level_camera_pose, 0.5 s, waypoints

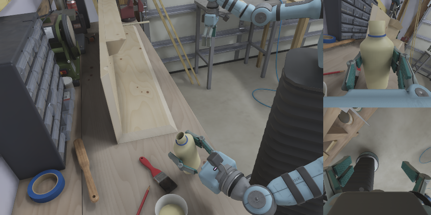R 225 509 1183, 0 100 0, 44 0 90, 120. L 30 496 442, -65 6 76, 71 -30 64, 65. Camera 1635, -4 62 78, 100 6 0
R556627546500600500544500590120 L508624360435506576571470564065

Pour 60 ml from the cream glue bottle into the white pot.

L508626354431505572555439557062
